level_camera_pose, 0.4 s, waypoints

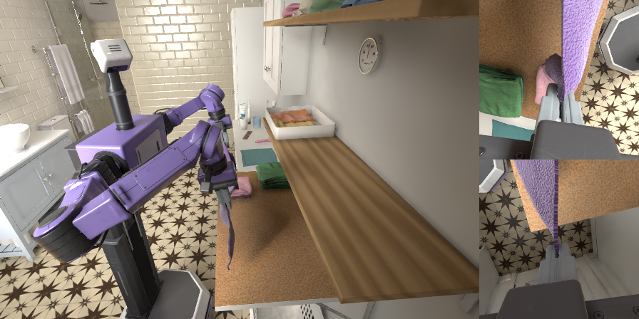R -52 435 551, 17 98 6, 98 -18 6, 3. L -75 435 947, 18 98 -4, -98 18 -6, 7. Base. Camera 1647, -2 47 88, 100 3 0
R487609388517598506598482506003 L481609487518598496402518494007 B500500500

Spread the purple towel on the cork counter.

R487609388517598506598482506000 L481609487518598496402518494004
